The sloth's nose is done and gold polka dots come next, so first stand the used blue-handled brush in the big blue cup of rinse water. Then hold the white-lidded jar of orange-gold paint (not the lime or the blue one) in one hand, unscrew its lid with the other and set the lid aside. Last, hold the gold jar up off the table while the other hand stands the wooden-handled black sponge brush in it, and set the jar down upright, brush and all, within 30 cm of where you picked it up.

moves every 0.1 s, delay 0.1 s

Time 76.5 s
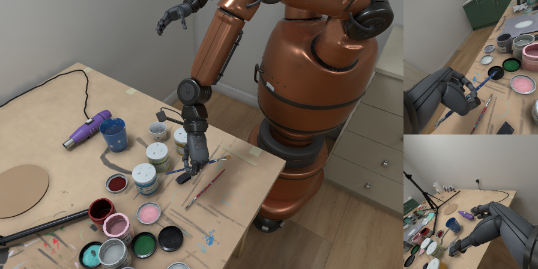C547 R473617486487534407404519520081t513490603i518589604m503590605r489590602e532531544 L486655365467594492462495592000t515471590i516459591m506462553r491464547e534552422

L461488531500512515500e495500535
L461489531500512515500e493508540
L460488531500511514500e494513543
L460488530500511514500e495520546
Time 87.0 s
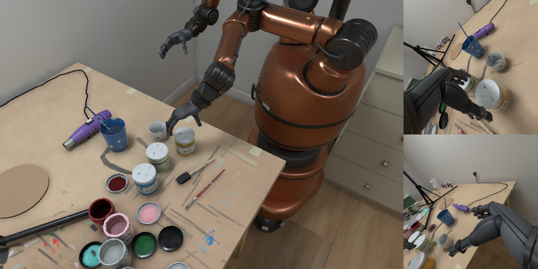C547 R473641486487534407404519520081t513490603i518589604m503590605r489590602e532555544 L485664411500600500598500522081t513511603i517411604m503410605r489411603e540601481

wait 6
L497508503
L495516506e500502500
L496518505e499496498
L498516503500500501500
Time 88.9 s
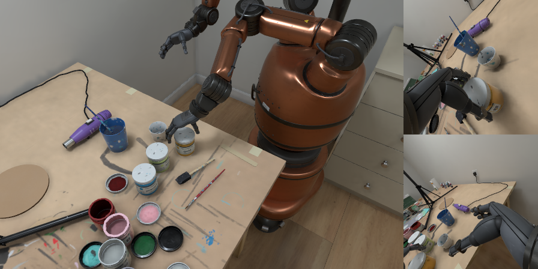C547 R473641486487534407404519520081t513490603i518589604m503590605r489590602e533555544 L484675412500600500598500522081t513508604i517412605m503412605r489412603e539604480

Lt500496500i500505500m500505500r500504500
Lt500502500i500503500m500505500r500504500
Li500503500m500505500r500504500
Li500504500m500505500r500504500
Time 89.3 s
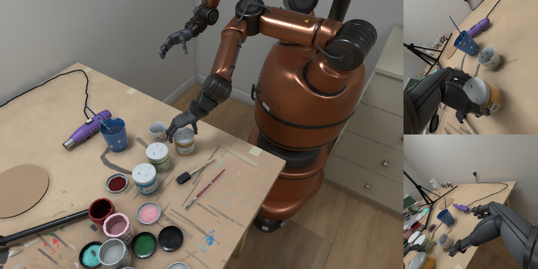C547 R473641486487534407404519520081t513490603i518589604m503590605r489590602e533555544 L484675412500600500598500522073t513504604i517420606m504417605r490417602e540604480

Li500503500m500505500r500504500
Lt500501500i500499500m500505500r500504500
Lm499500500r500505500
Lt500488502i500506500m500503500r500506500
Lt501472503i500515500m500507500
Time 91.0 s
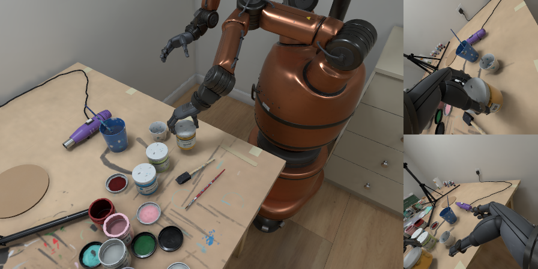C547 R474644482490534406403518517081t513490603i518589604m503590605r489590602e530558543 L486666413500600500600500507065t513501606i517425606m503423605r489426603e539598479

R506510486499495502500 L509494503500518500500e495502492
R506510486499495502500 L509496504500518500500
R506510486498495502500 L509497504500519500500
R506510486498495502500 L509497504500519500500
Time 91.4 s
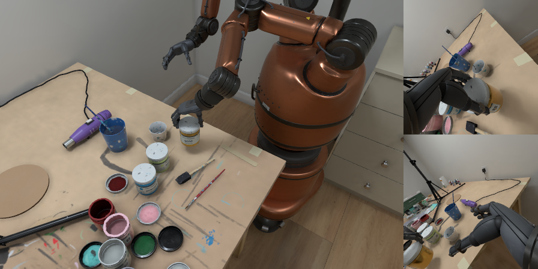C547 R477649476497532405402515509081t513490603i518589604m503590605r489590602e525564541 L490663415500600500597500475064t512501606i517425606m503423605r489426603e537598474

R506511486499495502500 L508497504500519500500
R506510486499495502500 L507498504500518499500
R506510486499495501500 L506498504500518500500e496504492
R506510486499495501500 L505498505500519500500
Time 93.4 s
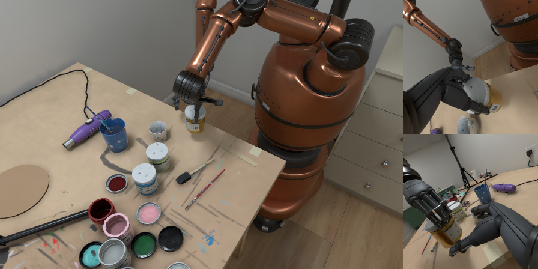C547 R489671447526524407404501474081t513490603i518589604m503590605r489590602e512592526 L495663428500600500492500400064t512501606i517425606m503423605r489426603e532584455

R503505493 L501499505500512500500e500497496
R502504494499498501500 L500499503500509500500e501496496
L500498502
R501500499 L500498501500501500500
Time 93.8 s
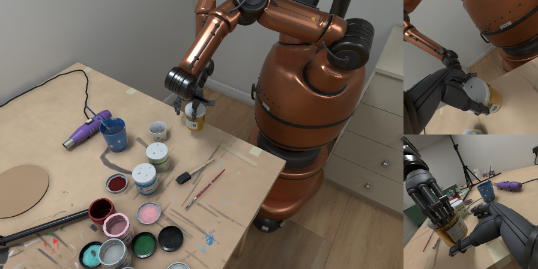C547 R490673444529524408405500470081t513490603i518589604m503590605r489590602e512596524 L495662430501600500472500404064t512501606i517425606m503423605r490426602e532582453

hold
hold
hold
R503499491500500499500 L501499500
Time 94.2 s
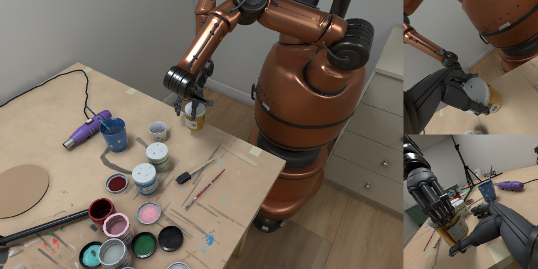C547 R490673443529524408405500470081t513490603i518589604m503590605r489590602e512596524 L495662430501600500472500404064t512501606i517425606m503423605r490426602e532582453

R505499481
R505500478
R505500480
R506499481
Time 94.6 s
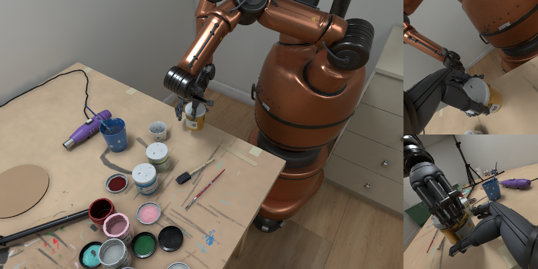C547 R492673436530524408405500470081t513490603i518589604m503590605r489590602e512596520 L495662430501600500472500404064t512501606i517425606m503423605r490426602e532582453

R507499482
R505499489
hold
hold
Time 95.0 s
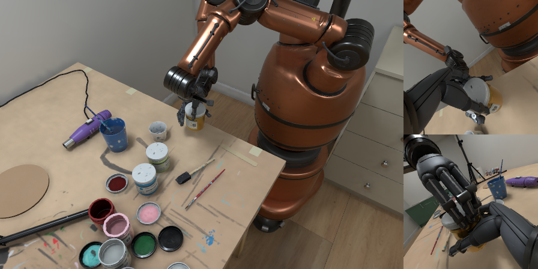C547 R494673430530524408405501470081t513490603i518589604m503590605r489590602e512597516 L495662430501600500472500404064t512501606i517425606m503423605r490426602e532582453

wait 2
Rt500505501i500495501m500495500r500495500
hold
Rt500504501i500494501m500495500r500495500
Rt500506500i500495500m500495500r500495500
Rt500506500i500495500m500495500r500495500
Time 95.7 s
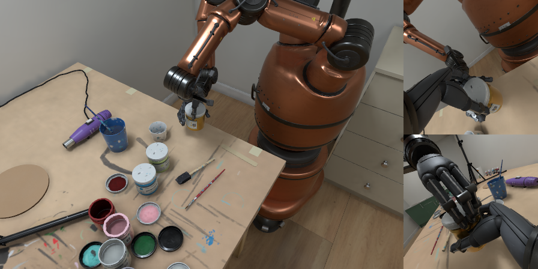C547 R494673430530524408405500470075t513495605i518582606m503584605r490584602e512597516 L495662430501600500472500404064t512501606i517425606m503423605r490426602e532582453

Ri500496500m500495500r500495500
Rt500505500i500496500m500495500r500495500 Lt501466498r500506500
Rt500505500i500496500m500495500r500495500
Rt500506500i500496500m500495500r500495500
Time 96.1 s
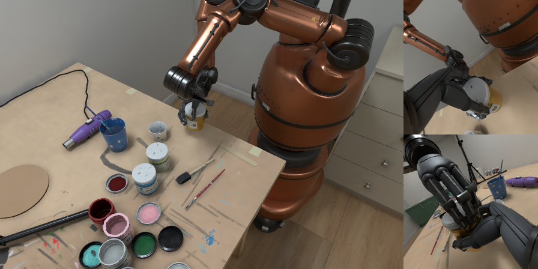C547 R494673430530524408405500470063t513502604i518577605m503578605r490578602e512597516 L495662430501600500472500404065t513501606i517425606m503423605r490426602e532582453

Rt500501500i500496500m500495500r500495500
R500500500t500508500m500498500r500499500
Rt501524498i500489500m500495499r500497500
Rt502538494i500482499m500491499r500496500 L500499500500500501500
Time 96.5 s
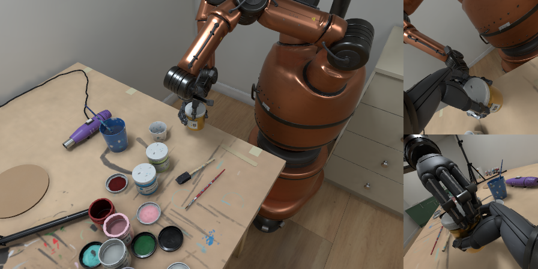C547 R494673430530524408405500470060t513503604i518574605m503576605r489576602e512597516 L495662430501600500472500404065t513501606i517425606m503423605r489427602e532582453

Rt502540492i499480498m500489499r500494500
Rt502540491i499478498m500487499
hold
hold
hold
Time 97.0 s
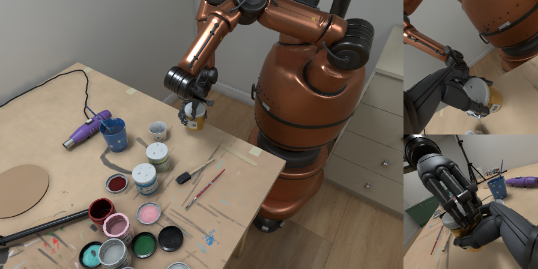C547 R494673430530524408405500469057t513505605i517574605m503576605r489576602e512597516 L495662430500600500472500404064t512501605i517425606m503423605r489426602e532582453

R500499500500501500500 L501498500500494500500
R500499500500503500500 L501498500500488500500
R501499501500504500500e501497495 L500498500500483500500
R501500501500504500500e501497495 L500498500500479500500t506466499m501512499
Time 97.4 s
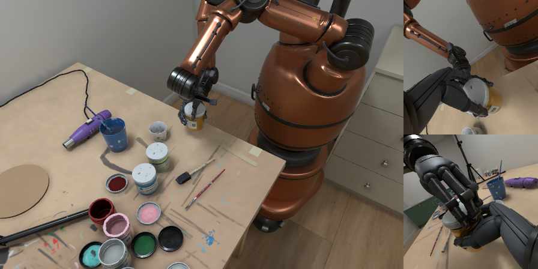C547 R494673430527524407404500472058t513505605i517574605m503576606r489576602e512597515 L496662431501600500486500401064t506501605i518426606m504423605r490425602e533580453

R501500500500505500500e500500499 L499498500499474501500t511466499
R502500501500507500500 L498498500499470501500t515466499i497519498
R502500501500508500500 L498498500500469500500t517466499m498513498r499508500e507488510
R502500501500508500500 L498498499500468500500t517466499
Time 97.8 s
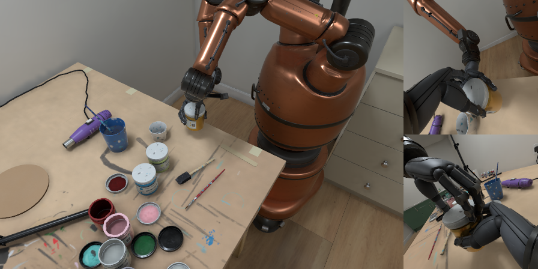C547 R494673430522524406403500477058t512505605i517575606m503577606r489577602e512597514 L495662431500600500520500402064t507501605i519426606m505422606r490425602e535577455

R501500501500508500500 L499498499499468500500
R500500502500507500500 L500498499499468500500t504466498i499522498m500512499r501506500e509490514
R500500502500507500500 L501498500500469500500t500466498r501504500
R500500501500507500500 L501499499499469500500t498467498r501503500
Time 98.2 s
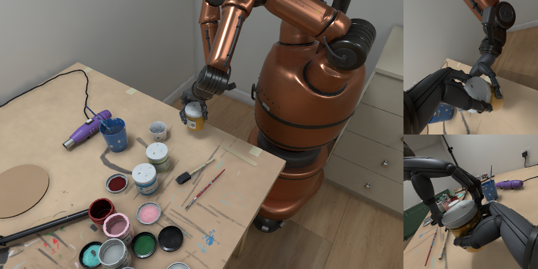C547 R494673430513524404401500487057t513505605i517574606m503576606r489576602e512597513 L494662431500600500562500421064t520500606i517425605m503423605r489428602e538572460

R500500501500507500500 L501499499499469500500e511493519
R500499501500506500500 L501498499500470500500t497467498m501512499r501504500
R500499502500506500500 L500498499500470500500t496467498r502505500
R500500502500506500500 L500499499499469500500
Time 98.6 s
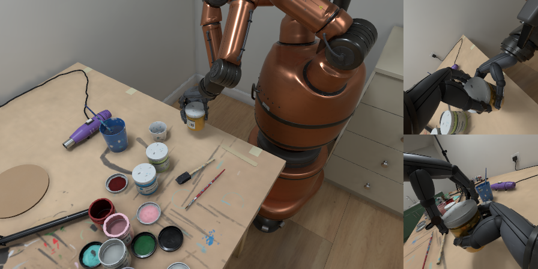C547 R494673430503524403400500497057t513505605i517574606m503576606r489576602e512598512 L494662431500600501592501462064t517500606i517425605m503423605r489428603e544568469

R500500501500506500500 L500499499499469499500e515498524
R500499501499506500500 L501498499499469499500t496467498
R500499501499506500500 L501498498499470500500
R500500501500507500500 L501499499500470500500
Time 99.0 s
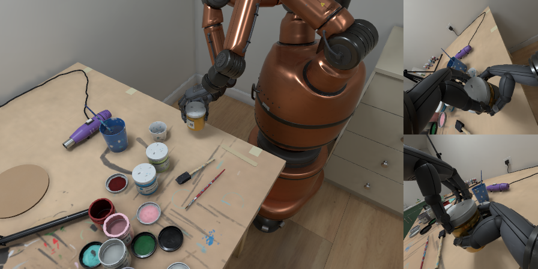C547 R494673430496524403400500505057t513505605i517574606m503576606r489576602e512599511 L494662431500600500600500501064t516500606i518425605m503423605r489427603e549567476

R500500501500507500500 L500499498500469500500t496467498
R500500502500506500500 L500499498499469500500
R500499502500506500500 L501498499499469500500
R500499501499506500500 L501498499499470499500
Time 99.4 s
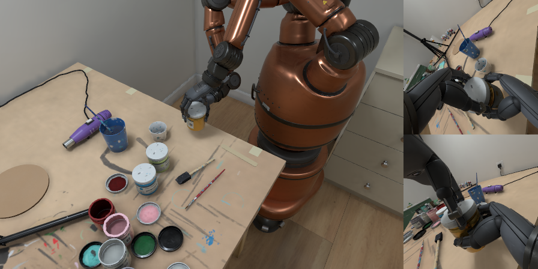C547 R494673430486525404401500515057t513504605i518574606m503576606r489576602e512600509 L494662431500600501587500550064t515501606i518425606m504423606r490427603e555563481

R500500501499506499500 L501498497499470499500t496467498
R499500501500507499500 L501499497500469500500
R499500501500507500500 L501498498500469500500e494491479
R500499502499506500500 L502498498499470499500e492496481
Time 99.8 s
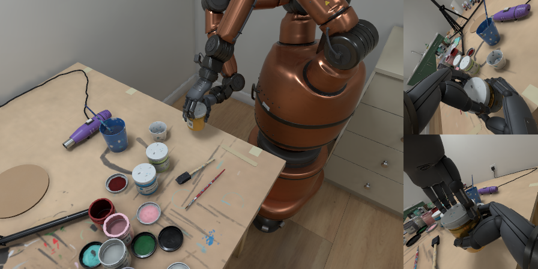C547 R494673430477525406403500524057t512504604i518573606m503575606r489576602e512602507 L494662430499600501556500583064t513501605i518425606m504423606r490427603e553557471

R500500502499506500500 L502499499500470499500
R499500501500507500500 L502499498500470500500e488501476
R499500501500507499500 L502499498500470499500e485503472
R500499500499506499500 L502498498500469499500e484505471
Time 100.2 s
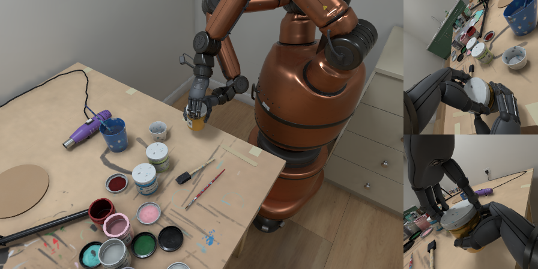C547 R494673430469525408405500532057t511504604i518573606m503575606r489576602e513604505 L494662430500600500515500599064t513501605i518426606m504423606r490427603e548557462

R500499500499506500500 L502498499500469499500e484508471
R499500501499506500500 L502498499500470499500e484511470
R499500500500506500500 L502498499500470500500e485512470
R499499500500506500500 L502498499500469500500e485514470
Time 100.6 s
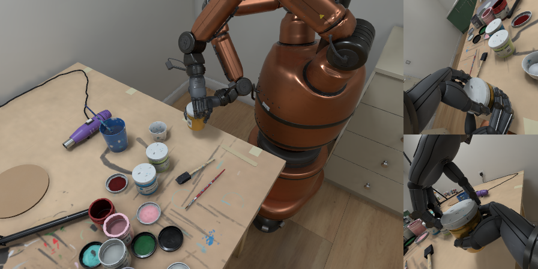C547 R494673430461525411408500540057t511504604i518573606m503575606r489576602e513606503 L494662430500600500470500595064t513501605i518426606m504423606r490427603e541561449

R500500500499506499500 L502498499501469499500e486516470
R500500500499507499500 L502498499501470499500e488517470
R500500500500507500500 L501498500500470500500e490517470
R500498499500506500500 L501498500500471500500e491518471
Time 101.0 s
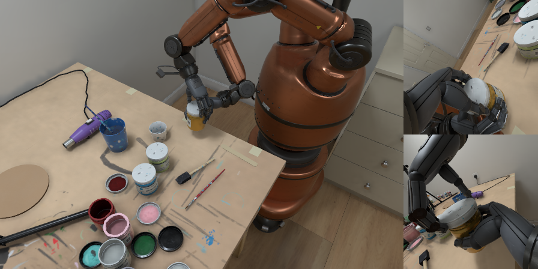C547 R494673431454525415412500548057t511504604i517573606m503575606r489576602e514608502 L495661429500600500435500576064t511502605i518426606m503424606r490427603e537567440

R501498499499505500500 L501499500501474500500e492517474
R501499499499504500500 L501500500501479500500e495514479
L501499500500488500500
L501499500500496500500
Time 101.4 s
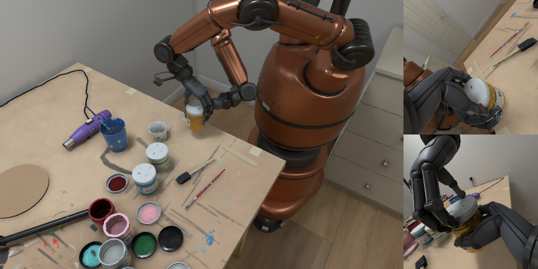C547 R494673430448524418416501554057t512504604i517573606m503575606r489576602e514610500 L495661429500600500412500548064t511502605i518426606m503423606r490427603e534574428

R501498501t505540491m501488498r501493500 Lt501466499i499520498r501505499
L500500500
Lt501469500i499519499m501511499
R500499500 L500497500t501473501i499516499m501509499e499501496
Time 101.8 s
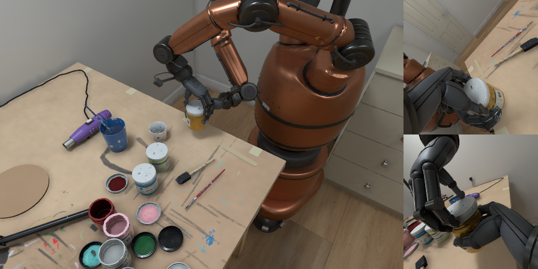C547 R494673431448524418416501554057t513504604i517573606m503575605r489575602e514610500 L495661429500600500412500547065t511502605i518426606m503424606r490427602e534574428

L500495500t501477501i498514499m500508499e500500494
L500494500t502479501i498513499m500507499r501504500e501499494
L501494500t502480502i498512500e501499495
Lt501481502i499511500m500506500
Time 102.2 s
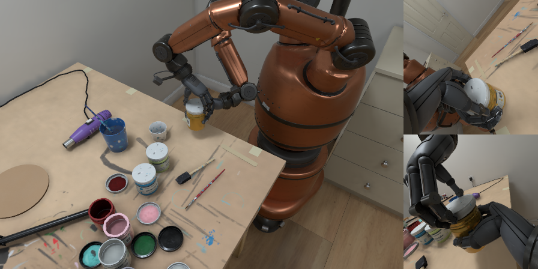C547 R494673431448524418416501554057t514504604i517573606m503575605r489575602e514610500 L495659429500600500412500547065t512503605i517426606m503424605r490427602e534574426

hold
Lt500482502i499510500r501503500
Rt502540490r501494500
L501498500
L502490497500503500500t499483502m501505500
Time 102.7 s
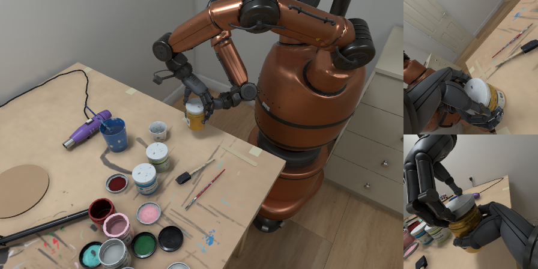C547 R494673431448524418416501554057t514504604i517573606m503575605r489575602e514610500 L495658429500600500412500547066t513503605i517426606m503424606r490428602e535573426

L504483493500507500500
L508486488500512500500
L511494484500517500500
Rt501540491 L511499481500518500500
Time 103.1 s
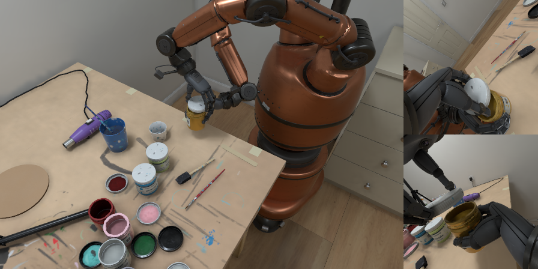C547 R494673431448524418416501554057t514504604i517573606m503575605r489575602e514610500 L497653425500600500419500559066t513503605i517426606m503423606r490428602e538568424

L511500481500518500500
L512500481500519500500
L512499481500519500500
L512500481499518500500
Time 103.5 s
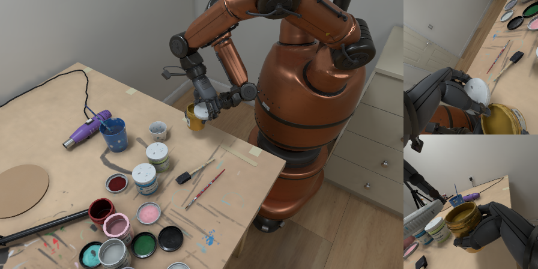C547 R494673431448524418416501554057t513504604i517573606m503575605r489575602e514610500 L502654417500600500440500580066t513503605i517426606m503423606r490427602e543561419

L512503480499518501500
L513505478500519501500
L514507477500519500500
L515511475500518500500
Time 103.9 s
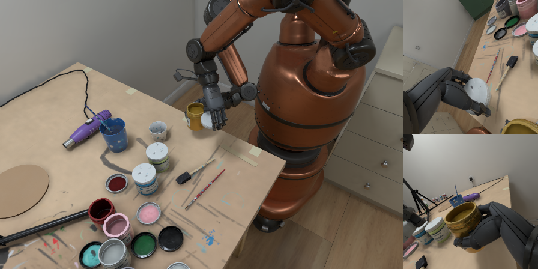C547 R494673430448524418416501554057t513504604i517573606m503575605r489575602e514610500 L508656406500600500468500595066t513503605i517426606m503423606r490427602e550554413

L515515473500518500500
L516517471500518500500
L517518471499518500500
L518519471499519500500
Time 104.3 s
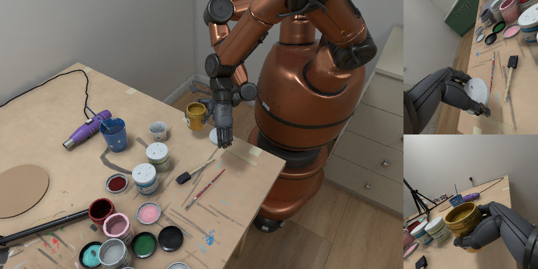C547 R494673430448524418416501554057t513504604i517573606m503575605r489575602e514610500 L514662395500600500491500600066t513503605i517426606m503423606r490427602e554553408

L518519471500519501500
L518519470500518501500
L517519470500518500500
L517519471500519500500
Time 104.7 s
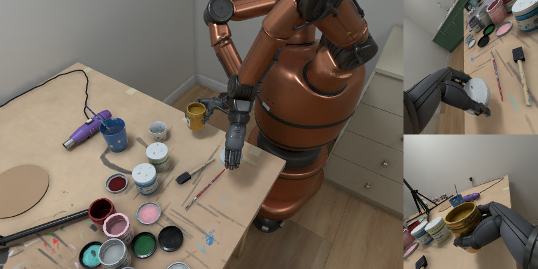C547 R494673431448524418416501554057t513504604i517573606m503575605r489575602e514610500 L522671382500600500520500598066t513503605i517426606m504423606r490427602e557554401

L517520472500518500500
L515525476500516500500
L511529481500513501500
L506527490500507501500
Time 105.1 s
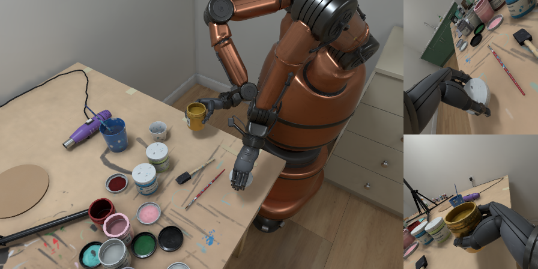C547 R494673431448524418416501554057t513504604i517573606m503575605r489575602e514610500 L529681371500600500544500590066t513503605i517426606m504423606r490427602e560560390

L502522497
L500516500
L500510500
L500504500
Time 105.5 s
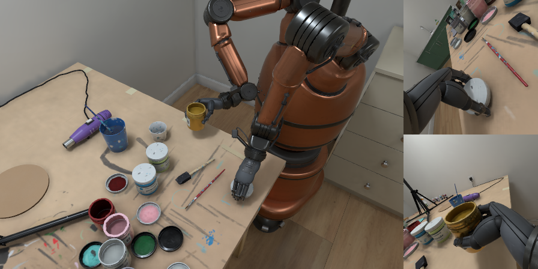C547 R494673431448524418416501554057t513504604i517573606m503575605r489575602e514610500 L529691370500600500547500588066t513503605i517426606m504423606r490427602e557570385

hold
hold
L500500500t499487502i500507500m500504500r501502500
Lt500496501i500502500m500501500r500501500
Lt500501500i500499500m500499500r500499500
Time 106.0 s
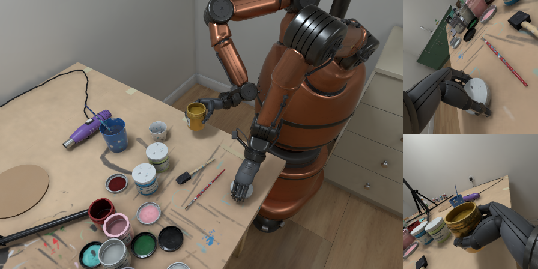C547 R494673430448524418416501554057t513504604i517573606m503575605r489575602e514610500 L529691370500600500547500588068t513504605i517425606m503423606r490427602e557571384

Lt500502499i499497500m500497500r500497500
Lt500502499i499495500m500495500r500494500
Lt500504499i500488499m500487500r500485500
Lm500489500r500488500
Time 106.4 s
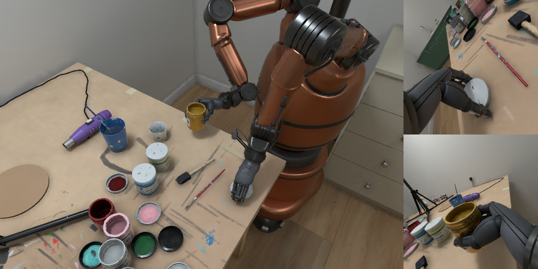C547 R494673431448524418416501554057t513504604i517573606m503575605r489575602e514610500 L529691369500600500547500588074t513506604i516421606m503419606r489423602e557571384

Lt500503499i501492498m500493499
Lr500496499
Lt500501500r500497500
hold
